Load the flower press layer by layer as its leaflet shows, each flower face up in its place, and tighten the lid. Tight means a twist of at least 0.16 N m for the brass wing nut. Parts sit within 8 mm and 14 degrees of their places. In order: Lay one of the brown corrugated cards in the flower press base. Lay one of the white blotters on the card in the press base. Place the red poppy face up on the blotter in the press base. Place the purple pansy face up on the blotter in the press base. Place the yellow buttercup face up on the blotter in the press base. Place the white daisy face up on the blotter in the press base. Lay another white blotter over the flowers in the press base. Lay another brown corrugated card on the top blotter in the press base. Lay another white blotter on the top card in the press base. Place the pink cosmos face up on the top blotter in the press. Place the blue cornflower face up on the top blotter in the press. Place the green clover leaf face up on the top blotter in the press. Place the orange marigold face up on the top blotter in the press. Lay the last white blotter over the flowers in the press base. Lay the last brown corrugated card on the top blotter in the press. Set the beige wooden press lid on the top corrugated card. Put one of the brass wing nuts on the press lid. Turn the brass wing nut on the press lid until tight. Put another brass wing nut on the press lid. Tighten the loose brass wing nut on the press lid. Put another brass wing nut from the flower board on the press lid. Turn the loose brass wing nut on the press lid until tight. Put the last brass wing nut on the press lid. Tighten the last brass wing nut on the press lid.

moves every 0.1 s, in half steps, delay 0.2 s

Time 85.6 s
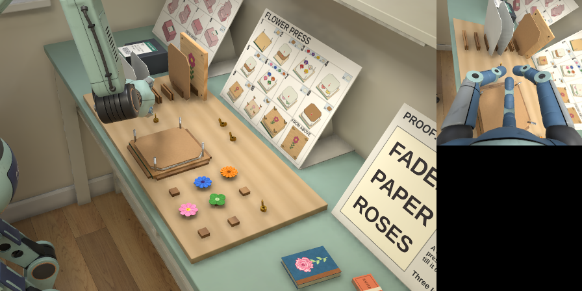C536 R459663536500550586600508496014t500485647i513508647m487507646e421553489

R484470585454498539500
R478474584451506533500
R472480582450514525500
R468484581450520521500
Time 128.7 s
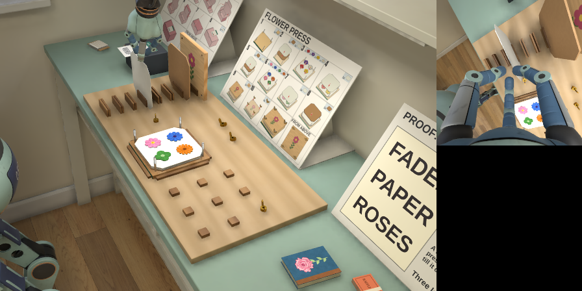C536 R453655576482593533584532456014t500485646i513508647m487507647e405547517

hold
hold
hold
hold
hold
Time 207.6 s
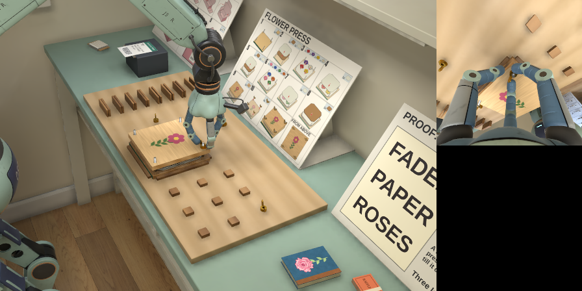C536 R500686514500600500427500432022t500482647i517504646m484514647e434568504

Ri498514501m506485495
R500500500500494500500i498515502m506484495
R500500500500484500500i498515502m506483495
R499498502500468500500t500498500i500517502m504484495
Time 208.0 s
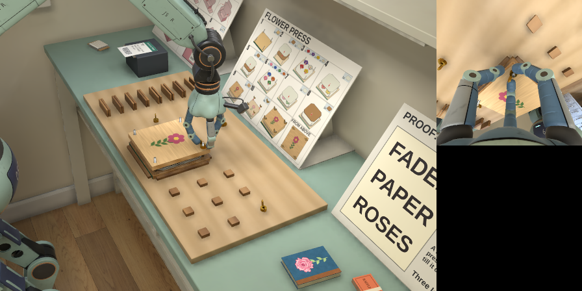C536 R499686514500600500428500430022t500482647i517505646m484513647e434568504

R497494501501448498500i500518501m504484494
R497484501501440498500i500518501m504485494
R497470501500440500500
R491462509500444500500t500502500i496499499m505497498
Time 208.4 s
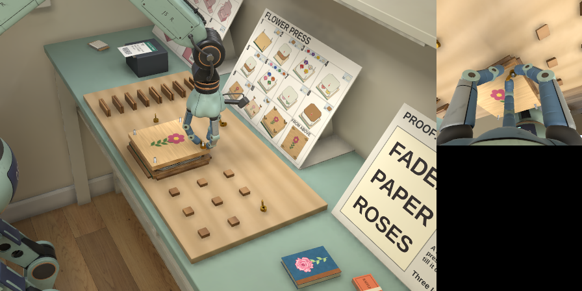C536 R499685514500600500457500410025t500481647i519514647m482507647e433567504

R480466521500446500500t500505498i494485496m506505500
R462476541500440500500t500506498i493484496
R439490563500430500500t500503500i498493500m500505503
R424500582500422500500t500498501i503500501m497504502
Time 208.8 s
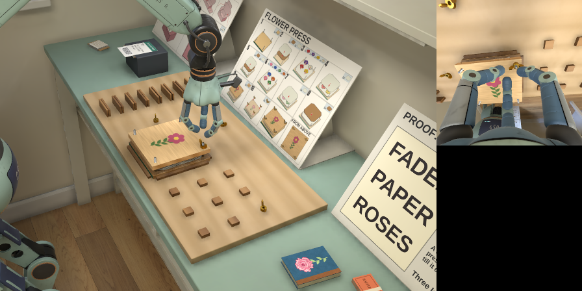C536 R494678519500600500500500400013t500484645i513510645m489504644e428562506

R417504592500416500500t500501500i499499500m502500500
R415508591500416500500t500499501i502500501m499501501
R417510587502418501500t500503499i497497499m503498499
R429518578502422501500t500504499i495497498m505497498
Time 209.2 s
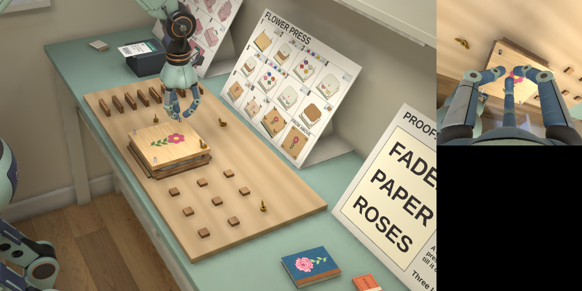C536 R477679538501600499558499418012t500485646i513508645m489507645e419556515

R447536558502430501500t500505498i494497497
R464542538502444501500t500498501i501501501m497502501
R483536518500466500500t500497502
R494522506500482500500i504502503
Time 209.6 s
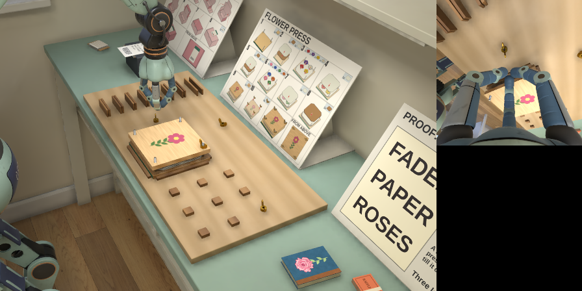C536 R465685552500600500591500458004t500488645i509505644m492505644e417557522

R499510502
hold
Rm499500501
hold
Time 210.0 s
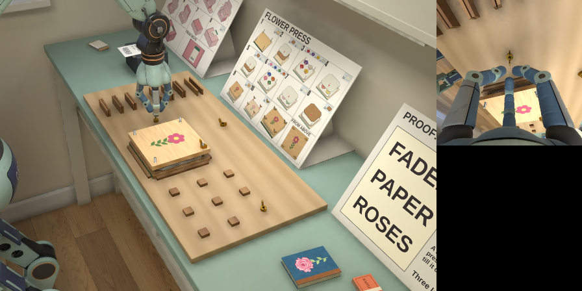C536 R464688553500600500594500466014t500485647i513508647m487508647e418558523

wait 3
R500508500
R500518500
R500526500
R500530500
R502528501
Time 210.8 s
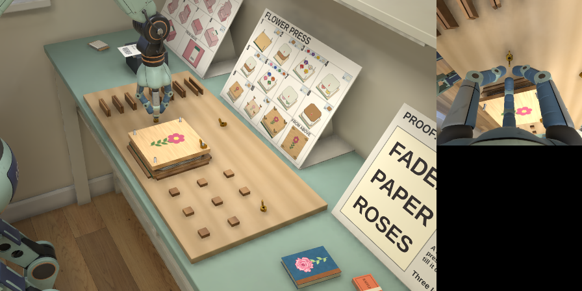C536 R464691553500600500594500466014t500485647i513508647m487508647e419560524

R500524500
R500516500
R500508500
hold
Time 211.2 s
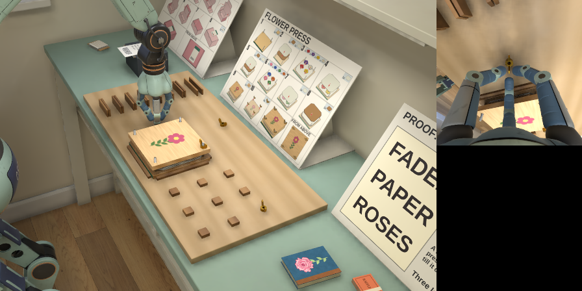C536 R464696553500600500594500466014t500485647i513508647m487508647e422563526

hold
Rt500506500i495497500m505497500
hold
Rt500506500i495497500m505497500
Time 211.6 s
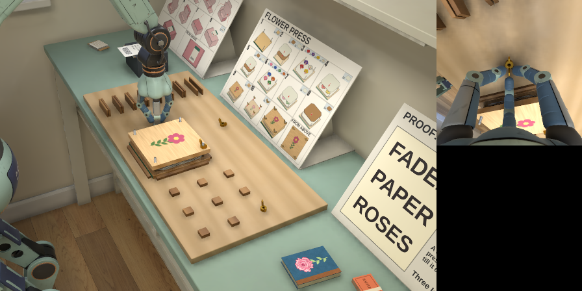C536 R464697553500600500594500466013t500486647i512507647m487507647e422564526

Rt500506500i495497500m505497500
Rt500501500i499499500m505497500
Rt500502498i497498498m502499498
Rt500505496i493495495m506497496
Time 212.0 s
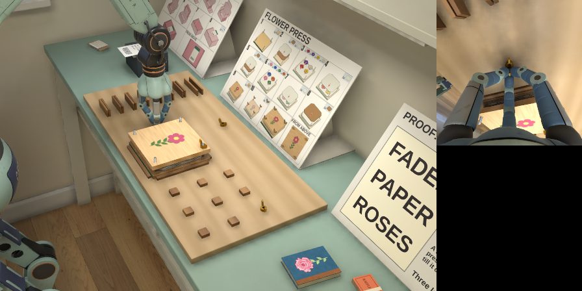C536 R464697553500600500594500466002t500492648i508506648m493504648e422564526

Rt500506497
Rt500505498i495496497m504498498
hold
R500490500m503499498
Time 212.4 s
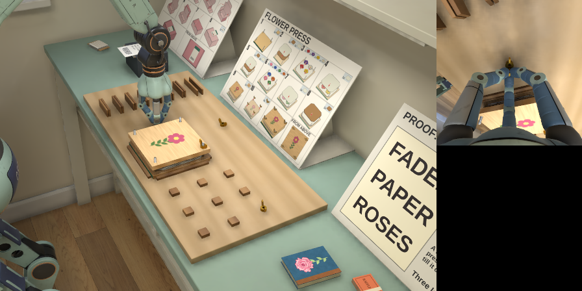C536 R464697553500600500594500466000t500492647i508505647m494503646e422564526

R501478498500498500500
R499462497500484500500
R497452496500464500500
R495454493502434501500
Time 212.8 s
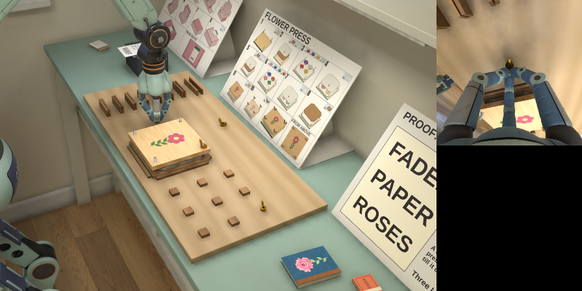C536 R464692552500600500596500471000t500492647i508505647m494504646e420561524

R495462488502408501500
R494464486500396500500t500505497i494495496m503498498
R493466487500392500500t500506497i493494496m504497498
R491472484502390501500i493494495
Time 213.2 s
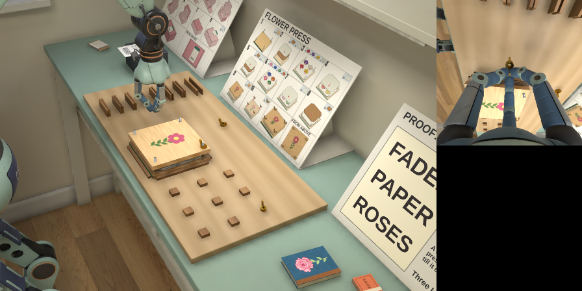C536 R463683550500600501595500532000t500492647i508505647m494504646e415555521

R489476478502390501500
R486484475503392499500m504498498
R484490471503392499500
R483492468501390498500
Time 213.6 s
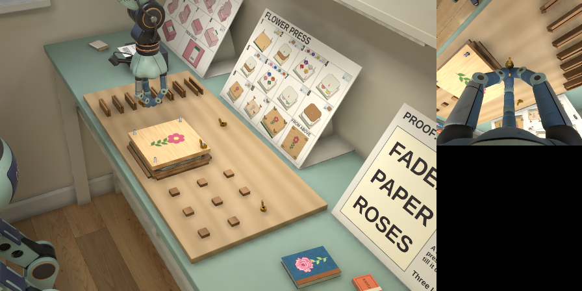C536 R461678546499600502541499591000t500492646i507505646m494503646e411550517

R483492468501390498500
R483492468503392499500
R482494466503390499500
R481494467501392498500
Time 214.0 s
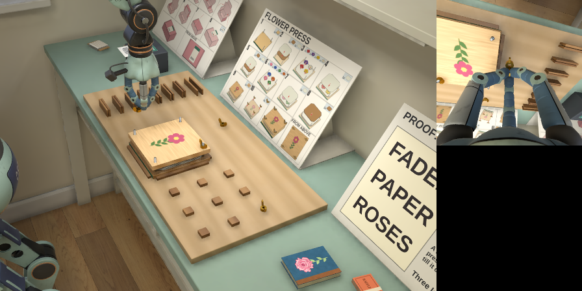C536 R457676539499600502461497592000t500492646i507505646m494503646e408547513

R483492468501392498500
R484492471503398499500
R486494472503406499500
R491496479503432499500
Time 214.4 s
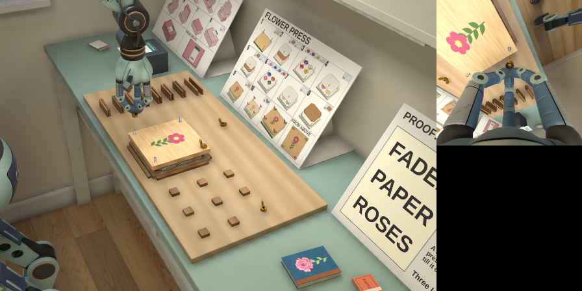C536 R453675532498600502407497537000t500492646i507505646m494503646e405544509

R494498490501460498500
R497500496500482500500i494494496m503499498
Rt500505498i495495497m502499499
hold
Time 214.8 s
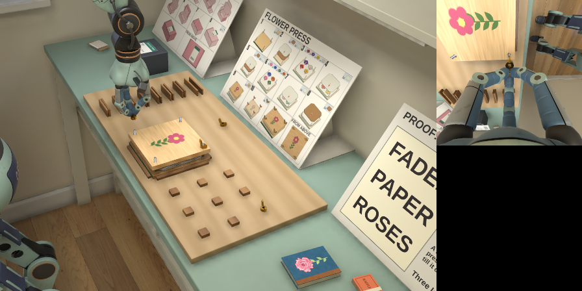C536 R451674529498600502400498502000t500492646i507505646m494503646e404543508

R500500500500500500500
hold
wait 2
R500508500
R499516502498498499500
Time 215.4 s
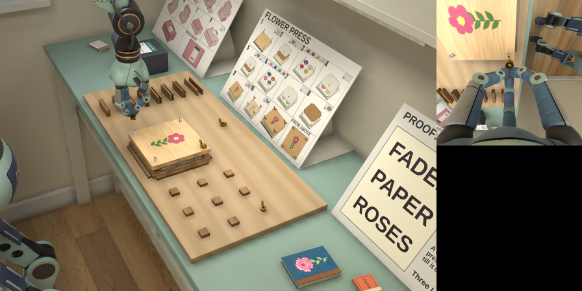C536 R451674529497600502400497502000t500492647i508505647m493504646e404543508

R499528502496498498500
R498534504497498496500
R498530504496498498500
R499518502496498498500
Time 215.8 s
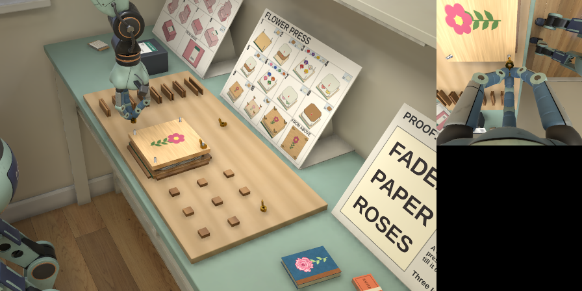C536 R451679529498600501400498501000t500492647i508505647m493504646e407546510

R502510501
R502506501
hold
R498502499
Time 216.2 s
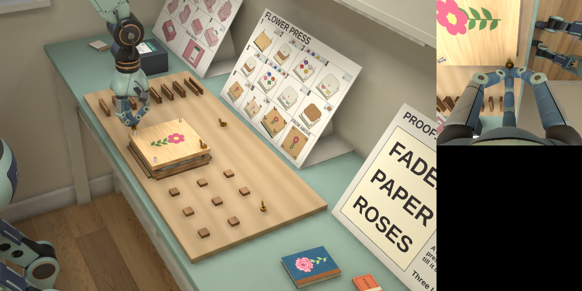C536 R451683530499600499400499500000t500492647i508505647m493504646e409547511

hold
R499502497
hold
R501502498
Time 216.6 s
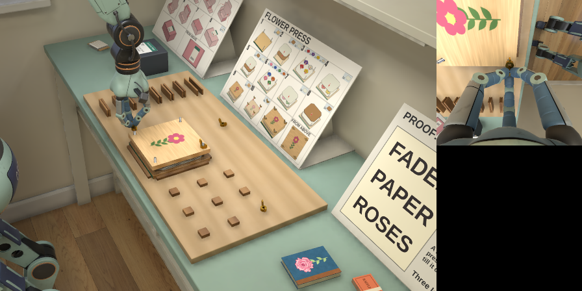C536 R451683529499600499400499500000t500492647i508505647m493504646e409547511

R502502501
hold
R499502502
hold
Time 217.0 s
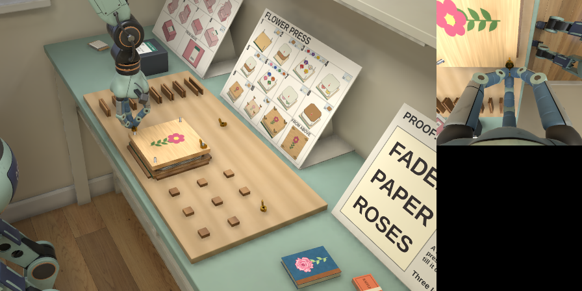C536 R451684529499600499400499500000t500492647i508505647m493504646e410547511

R498502499
hold
R500502500i495495497m504498498
hold
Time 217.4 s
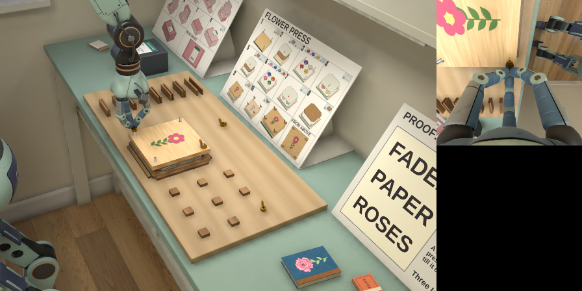C536 R451684529499600499400499500001t500492647i508505647m493504646e410548511

hold
hold
hold
R502508501
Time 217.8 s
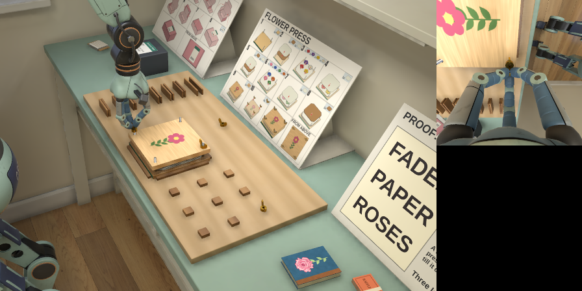C536 R451684529499600499400499500000t500492647i508505647m494504646e410548511

R502514501497504501500
R504510500497528501500
R508502502498556499500
R512502502500584500500t500505497i494493495m504497497
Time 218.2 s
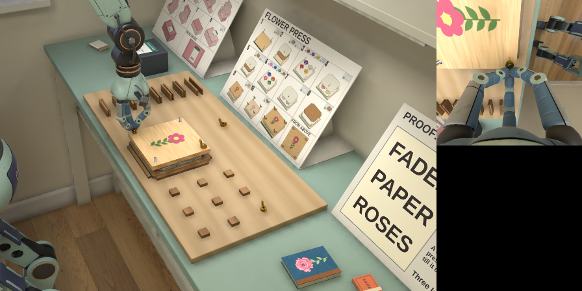C536 R451686530499600498400499503000t500493647i508505647m494504646e411549512

R515502501500602500500i493493495m505496497
R517502498500612500500t500506497
R516502495500614500500
R514502491499614502500
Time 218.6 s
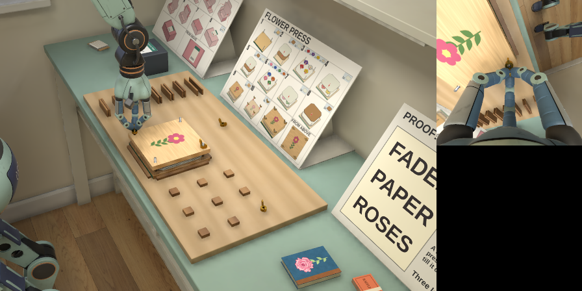C536 R454686530498600499423499564000t500493646i508505647m494505646e413550512

R513502489499614502500
R510502485500614500500
R506502485500614500500
R502502483500612500500
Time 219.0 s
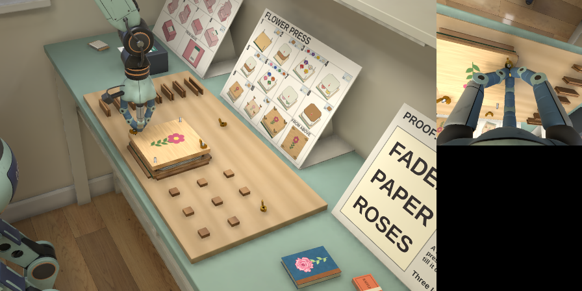C536 R456686528497600501498499600000t500493646i508505647m494505646e414550511

R500502484499614502500
R495502484499614502500
R492502485499614502500
R489502487500614500500
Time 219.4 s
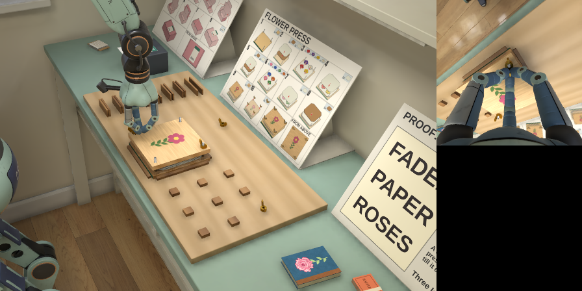C536 R457686525499600502574499567000t500493646i508505647m494505646e414550509

R487502491500614500500
R485502494499612502500
R484502496499614502500
R484502500499612502500
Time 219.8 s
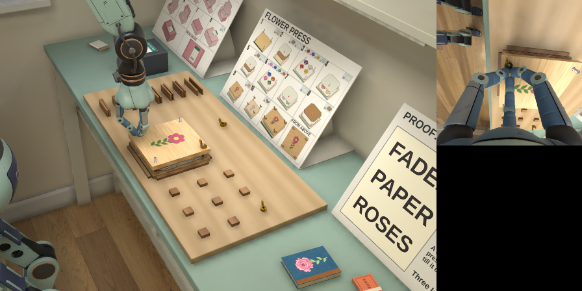C536 R455686522501600503599499488000t500493646i508505647m494505646e412548508

R482502504500614500500
R485502508500614500500
R487502511499614502500
R491502513499614502500
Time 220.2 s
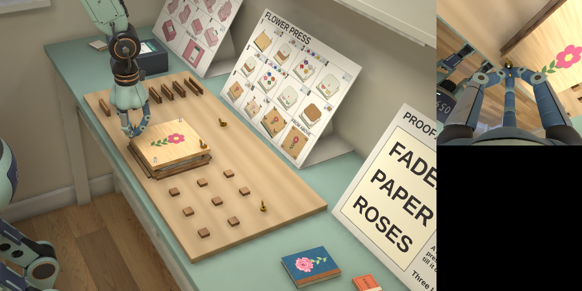C536 R451686522502600501557500418000t500493646i508505647m494505646e411547508

R492502516500614500500
R495502518500614500500
R500502518499610502500t500504498i494495496m504497497
R501502514499594502500t500501499i498498499m501499499
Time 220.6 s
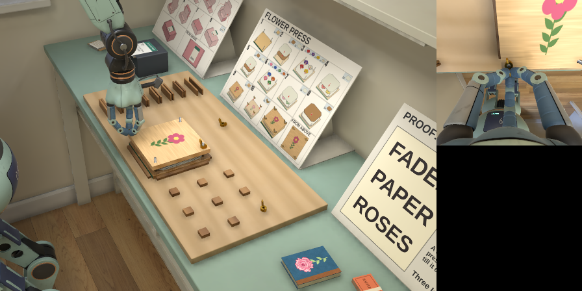C536 R449686525502600500476500403000t500493646i508505647m494505646e410547510

R503500511500572500500t500499500i501500500m499500500
R503498506500540500500t500496500i503501500m497501500
R503494504500510500500t500494500i504502500m495502500
R501486498500474500500t500490500i508503499m492504500
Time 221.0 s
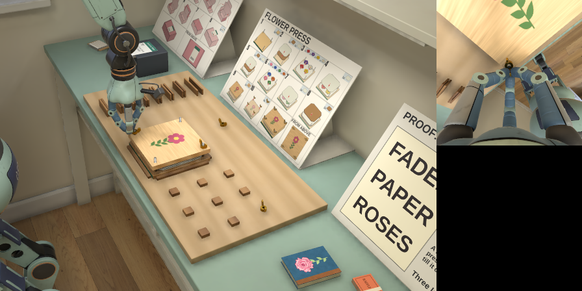C536 R449686527501600498423500436002t500492646i510507647m494506646e410548511

R498480492500444500500i508503499m493503501
R498480487499414502500i504501500
R500486487499394502500i500500501
R506492489499388502500i498499500
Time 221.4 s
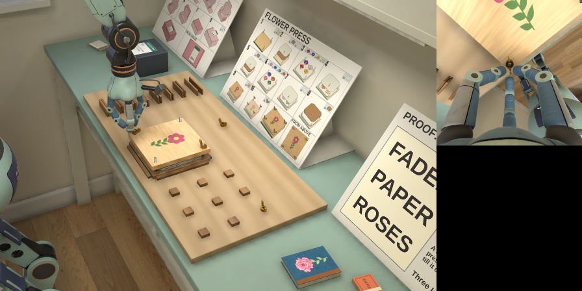C536 R449683526501600498443499418019t500483646i517509646m486509646e407546510

R509496491499386502500m499500500
R510500494501386503500
R509500496501384503500
R510500498502384501500
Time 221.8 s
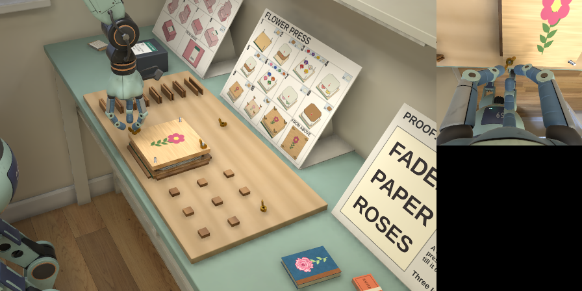C536 R450681524501600498524498403019t500482646i516509647m485509647e407545508

R509500500500384500500
R505500503500384500500
R503500504501386503500
R504500502501386503500
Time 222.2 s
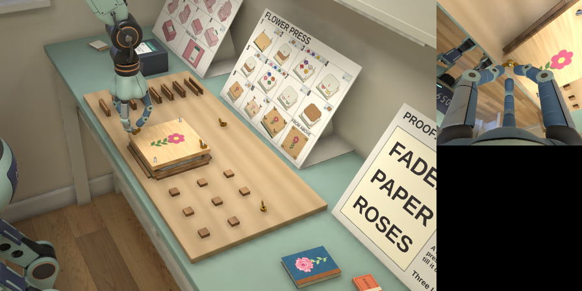C536 R452681524501600499590499456020t500482646i516509646m485509647e408546508

R504500502500386500500
R501500503500384500500
R499500502502384501500
R499500497502386501500
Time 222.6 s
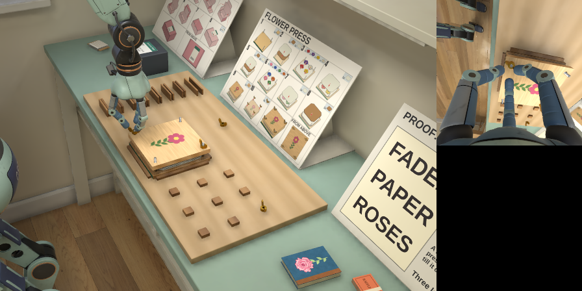C536 R453681524501600499592500539020t500482646i516509646m485509647e408546508

R500500496500386500500
R502500496500386500500
R504502497500386500500
R505506498500386500500
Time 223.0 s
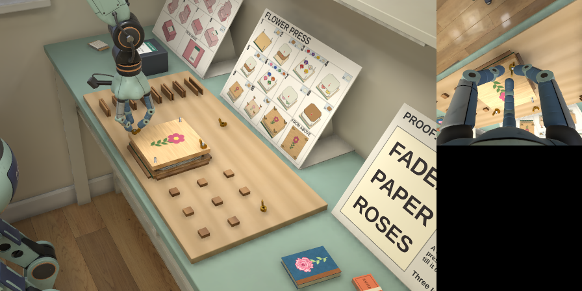C536 R453681524500600500530500596020t500482646i516509646m485509647e408546508

R508510502501388498500
R507516504503404499500
R505518503500428500500
R502510501500460500500
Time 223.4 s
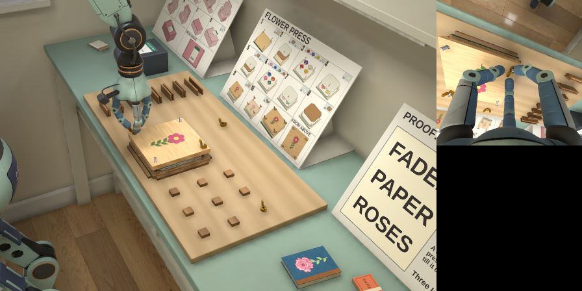C536 R454683524500600500449500586020t500482646i516509646m485509647e411547509

hold
R500500500
hold
R500502500500504500500
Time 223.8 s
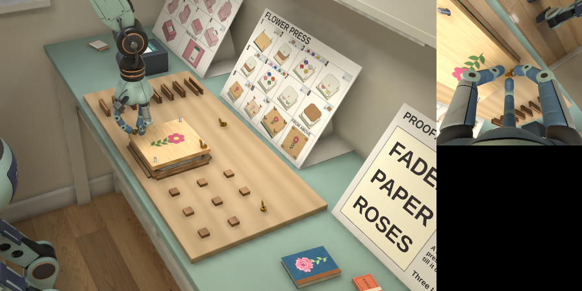C536 R455685524500600501429499571020t500482646i516509646m485509647e412548509

R498502499500528500500
R495504497500556500500
R493504496500586500500
R493502496499608502500
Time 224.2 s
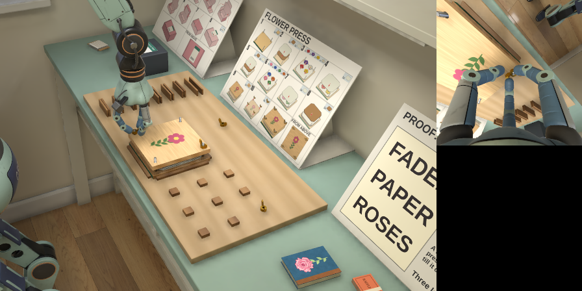C536 R455685524500600501440499580020t500482646i516509646m485509647e412548509

R492500498499616502500i500501500
R491500500499618502500
R492500502500618500500i499502500
R493502505500616500500
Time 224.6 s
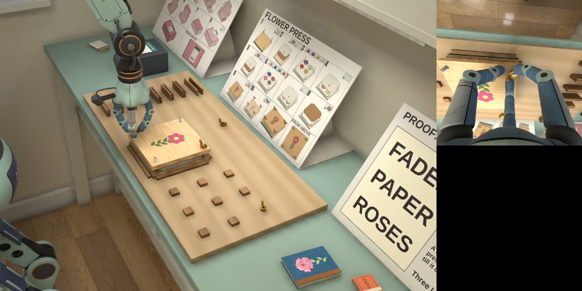C536 R453685524500600500516500599020t500482646i516508646m484510647e411548509

R494502508499618502500m500498499
R495500509499618502500i499503500
R498500508499618502500i499503501
R498500508500618500500m501498500
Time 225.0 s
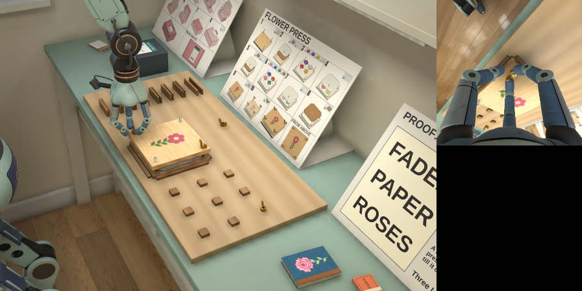C536 R451686525500600500586500551020t500482646i516508646m484510647e411548510

R500500509500618500500i499503501
R502500508499618502500i499504501
R505502507499618502500i499503500
R508502506500618500500m502498499
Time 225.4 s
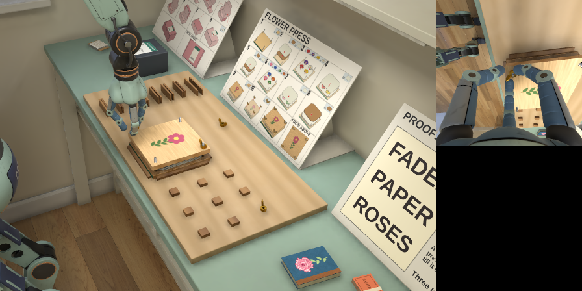C536 R451685527500600500594500465020t500482646i516509647m484510647e411548511

R509500505500618500500m502498499
R507500504500616500500i500503500
R508500502500618500500
R509500500499618502500
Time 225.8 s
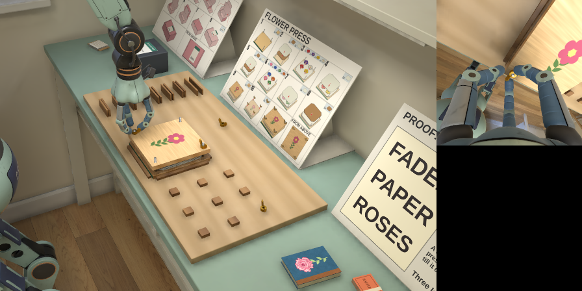C536 R452686528500600500532500405020t500482646i515509647m484509647e411549511

R508500498499618502500
R509500496498616499500
R507500495498596499500
R505500496500568500500
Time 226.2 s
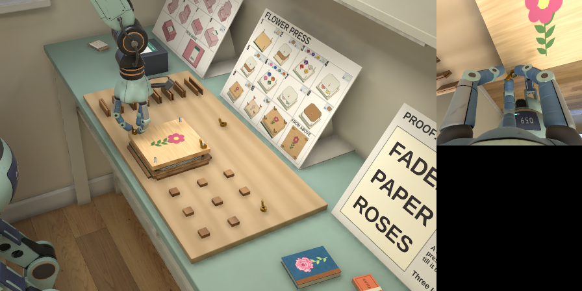C536 R454686528500600500447500415020t500482646i516510647m484509647e412549511

R500496500500514500500i500501500
R496492503500458500500
R495488504500418500500
R494484503500394500500i500499500m501500500
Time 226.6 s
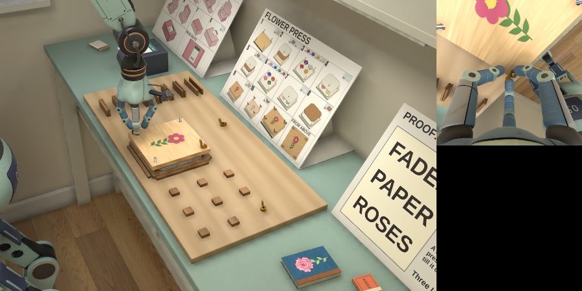C536 R455685527500600500424500435020t500482646i516511647m485509647e412549511

R493484501500386500500i500498500m499501500
R494488499500386500500
R494494499502388501500
R495498497502386501500
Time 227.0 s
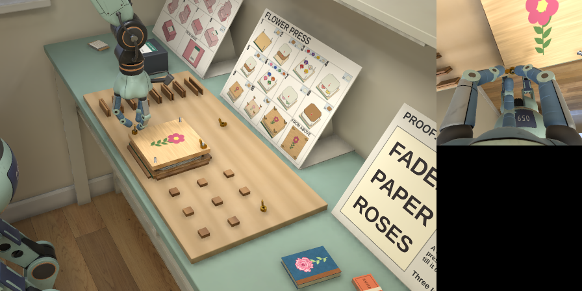C536 R453682528500600500492500400019t500482646i516510647m485508646e409547510

R497500496501386498500
R497500496501386498500
R497500496500386500500
R499500497500384500500
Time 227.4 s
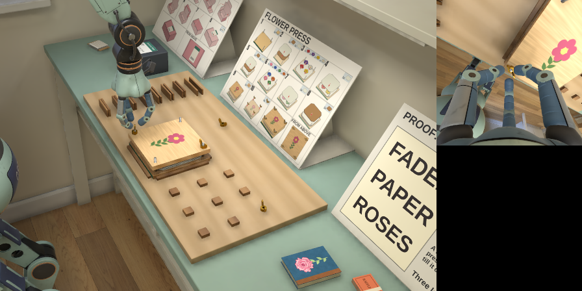C536 R453681527500600500570500428020t500482646i516509647m485509646e408546510

R501500498500386500500
R501500498500386500500
R500500500500384500500
R498500499500386500500
